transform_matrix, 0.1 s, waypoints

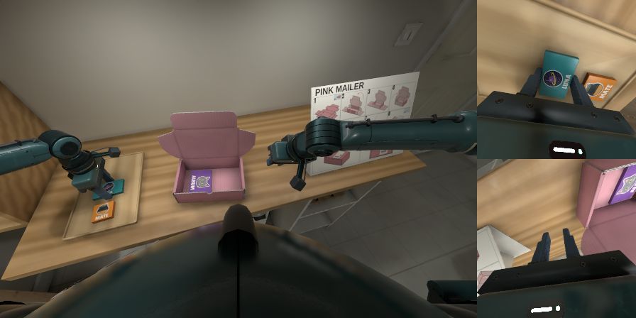R 445 -113 114, 41 25 -88, -16 97 20, 26. L 409 437 20, 1 1 -100, -95 -32 -1, 54. Base. Head 0 50. Camera 106 0 531, 64 0 -77, 0 -100 0
right matrix: -0.897 -0.159 0.412 0.445 -0.058 0.967 0.247 -0.113 -0.438 0.198 -0.877 0.114; gripper: 0.026
left matrix: 0.324 -0.946 0.006 0.409 -0.946 -0.324 0.008 0.437 -0.005 -0.008 -1.000 0.020; gripper: 0.054
base: 0.000 0.000 0.000
head: -0.001 0.872

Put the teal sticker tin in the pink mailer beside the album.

right matrix: -0.895 -0.157 0.418 0.445 -0.056 0.968 0.243 -0.113 -0.443 0.194 -0.875 0.115
left matrix: 0.319 -0.948 0.012 0.409 -0.948 -0.319 0.008 0.437 -0.004 -0.014 -1.000 0.069; gripper: 0.052
head: 0.002 0.869
